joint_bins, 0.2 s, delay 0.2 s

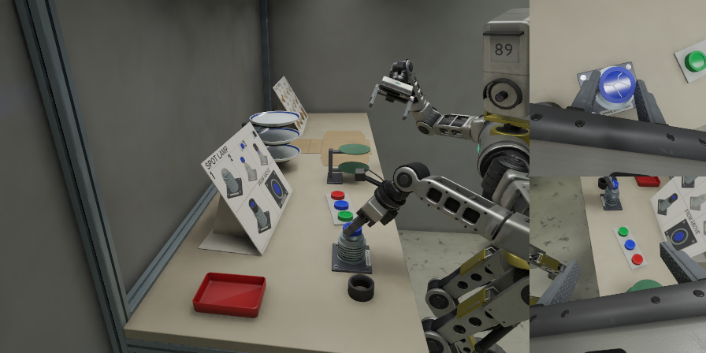R joints 77 39 -29 103 114 -90 138, 400 -89 291, 3 84 -54, 92 19 35, 110. L joints 103 108 -88 129 -93 66 14, 374 406 103, 61 -10 -78, -15 -99 1, 47. Torso joints 338. Base. Camera 163 1233 602, 45 -80 -39, -88 -47 -5

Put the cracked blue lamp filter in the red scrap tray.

128 128 128 128 128 128 128 255 130 122 137 121 134 140 127 85 128 128 128 128
